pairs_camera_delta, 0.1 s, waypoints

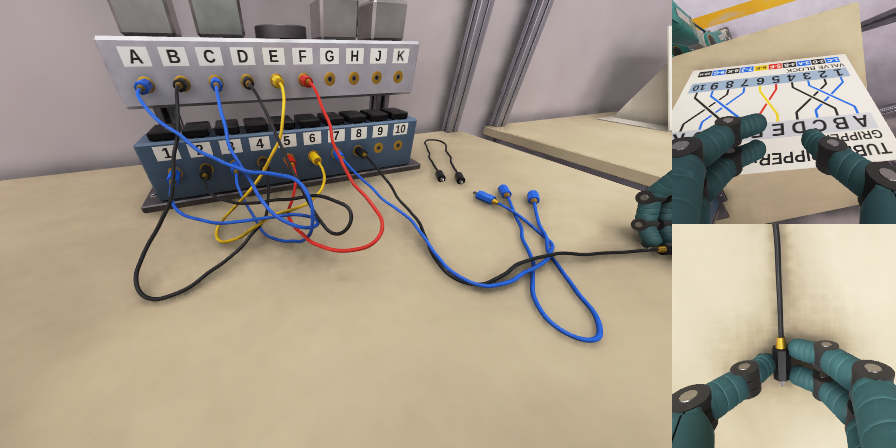R 403 22 284, -1 82 57, -9 -57 82, 8, tips 0 -15 145, 12 11 146, -12 11 146. L -479 -78 -175, -1 82 57, -100 2 -4, 27, tips 0 22 146, 12 -21 147, -12 -21 147. Base. Head -20 35. Camera 198, 0 -81 -58

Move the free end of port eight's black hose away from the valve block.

R: position x=+0 y=+4 z=+2 rotation rx=-0.1 ry=-0.4 rz=-0.4 grip=+2 thumb thumb_x=+0 thumb_y=-2 thumb_z=+0 index index_x=+0 index_y=+2 index_z=+0 middle middle_x=+0 middle_y=+1 middle_z=+0 | L: position x=+1 y=+1 z=+1 rotation rx=-0.1 ry=+0.0 rz=+0.0 grip=-1 thumb thumb_x=+0 thumb_y=-1 thumb_z=+0 index index_x=+0 index_y=+1 index_z=+0 middle middle_x=+0 middle_y=+0 middle_z=+0 | base forward=+0 left=+0 turn_left=+0.0
